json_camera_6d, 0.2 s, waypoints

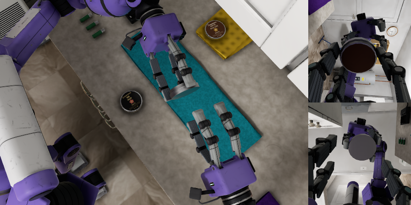R 106 40 684, -38 -89 25, -24 36 90, 91. L 65 -42 710, 38 91 -17, 27 -29 -92, 66. Camera 986, 1 -27 -96
{"right": {"position": [0.106, 0.040, 0.684], "rotation": [0.893, -0.284, 0.349, -0.239, 0.358, 0.903], "gripper": 0.091}, "left": {"position": [0.065, -0.042, 0.710], "rotation": [0.885, -0.305, 0.352, 0.267, -0.287, -0.920], "gripper": 0.066}}

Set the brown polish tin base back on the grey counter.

{"right": {"position": [0.137, 0.090, 0.670], "rotation": [0.891, -0.285, 0.352, -0.241, 0.359, 0.901], "gripper": 0.092}, "left": {"position": [0.063, -0.028, 0.732], "rotation": [0.865, -0.348, 0.361, 0.341, -0.118, -0.932], "gripper": 0.053}}
